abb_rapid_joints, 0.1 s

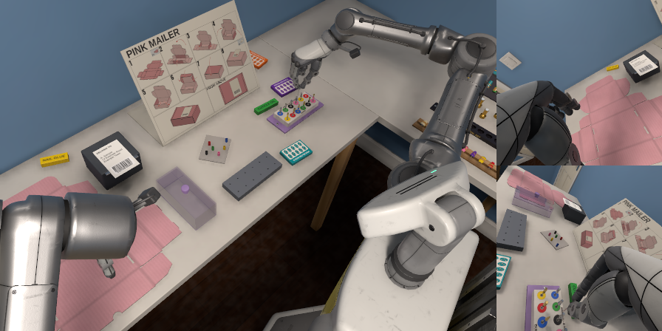R joints 76 109 -79 101 138 -55 -47, 523 -532 128, 3 9 -100, 70 71 8, 0, tips 17 41 134, 18 59 135, 7 48 71, -11 45 63. L joints 98 88 -55 109 -86 91 -134, 509 281 334, 0 0 -100, -100 0 0, 104, tips 9 10 133, 25 -112 135, 6 -113 135, -11 -113 131. Torso joints 519. Camera 143 417 977, 30 -54 -78, -82 -56 7
T_ROB_R: MoveAbsJ [76.3,108.5,-78.5,100.9,138.1,-54.7,-47.5], vmax, fine, tool0;
T_ROB_R: g_MoveTo 0.0;
T_ROB_R: Set_thumb [17.0,41.1,134.3];
T_ROB_R: Set_index [17.8,58.9,135.2];
T_ROB_R: Set_middle [7.2,47.8,71.3];
T_ROB_R: Set_ring [-10.6,45.0,63.0];
T_ROB_L: MoveAbsJ [97.8,88.1,-55.1,108.9,-86.1,90.7,-134.1], vmax, fine, tool0;
T_ROB_L: g_MoveTo 103.7;
T_ROB_L: Set_thumb [8.8,9.9,133.1];
T_ROB_L: Set_index [24.9,-112.5,134.9];
T_ROB_L: Set_middle [6.5,-112.6,135.3];
T_ROB_L: Set_ring [-11.4,-113.2,131.3];
Set_torso [518.6];

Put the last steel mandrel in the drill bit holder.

T_ROB_R: MoveAbsJ [74.3,109.3,-78.9,95.3,137.2,-53.9,-45.5], vmax, fine, tool0;
T_ROB_R: Set_thumb [17.0,47.0,132.1];
T_ROB_R: Set_index [18.6,53.6,133.4];
T_ROB_R: Set_middle [7.2,47.8,71.4];
T_ROB_R: Set_ring [-10.6,44.9,63.0];
